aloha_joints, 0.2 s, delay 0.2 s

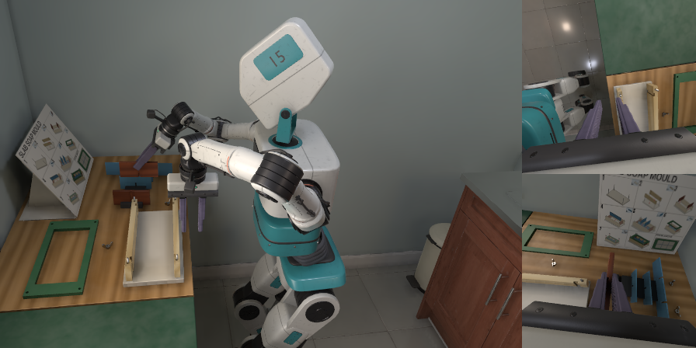R joints 52 50 -32 124 -130 102 47, 527 -277 182, 62 -3 -78, -3 -100 0, 12. L joints 151 36 -128 119 -46 72 152, 349 148 229, 2 -5 -100, 100 2 2, 34. Torso joints 325. Base. Camera 372 1125 1004, -18 -84 -52, -98 16 7
[2.628, 0.627, -2.226, 2.082, -0.807, 1.264, 2.655, 0.26, 0.906, 0.880, -0.552, 2.162, -2.275, 1.774, 0.824, 0.09, 0.325, 0.000, 0.000, 0.000]

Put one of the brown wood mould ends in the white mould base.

[2.628, 0.628, -2.226, 2.083, -0.807, 1.263, 2.655, 0.26, 1.074, 0.827, -0.858, 2.315, -2.270, 1.808, 1.116, 0.00, 0.325, 0.000, 0.000, 0.000]
